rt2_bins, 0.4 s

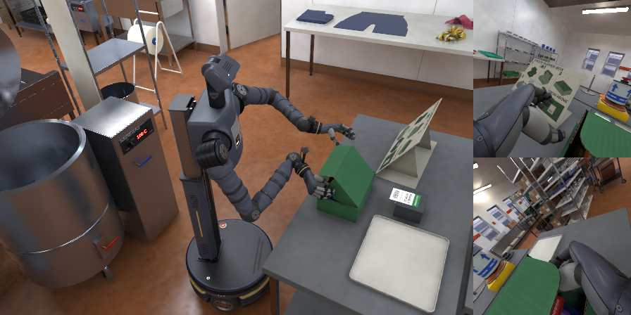R 548 -124 961, 95 -11 -29, -14 -99 -8, 0, tips 17 38 124, 22 51 125, 8 51 125, -12 55 120, -28 50 110. L 612 174 1004, 67 -57 -48, -74 -59 -33, 60, tips 15 -9 125, 21 -84 125, 4 -84 125, -12 -85 122, -28 -87 109. Base. Camera 445 -1296 2104, -19 75 -63, 98 19 -8

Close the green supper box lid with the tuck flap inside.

0 128 128 128 128 128 128 255 128 128 128 128 128 128 128 128 128 128 128 128 128 128 128 132 130 148 176 128 97 96 128 128 128 128 128 128 128 128 128 128 128 128 128 128 128 128 128 128
